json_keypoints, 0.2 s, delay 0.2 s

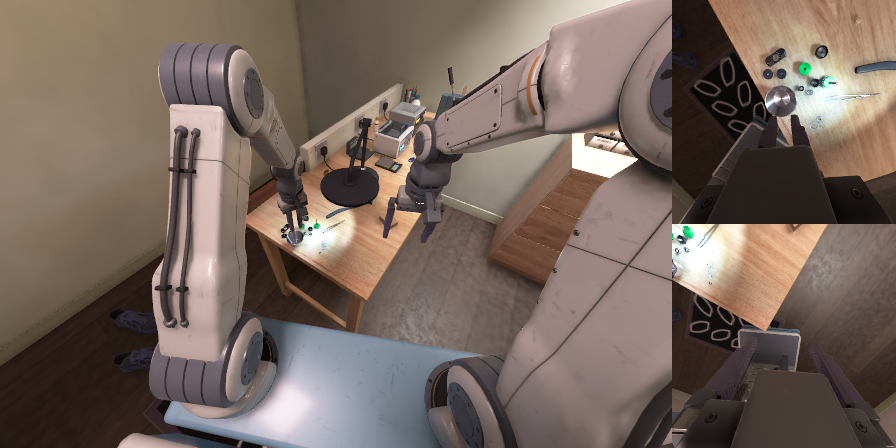R 600 -101 990, 0 0 -100, 0 -100 0, 80. L 702 221 852, 4 6 -100, 68 -74 -2, 19. Camera 237 10 1419, 65 10 -75, 16 -99 0
{"right": {"points": [600.0, -101.6, 1109.8, 600.3, -51.4, 989.9, 600.3, -151.4, 989.7]}, "left": {"points": [696.3, 213.4, 971.7, 714.8, 206.7, 851.7, 688.5, 235.3, 852.3]}}

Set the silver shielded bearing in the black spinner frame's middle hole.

{"right": {"points": [600.1, -101.5, 1109.8, 600.2, -51.3, 989.9, 600.3, -151.3, 989.7]}, "left": {"points": [741.3, 179.8, 923.0, 764.4, 178.6, 803.6, 732.7, 201.1, 803.6]}}
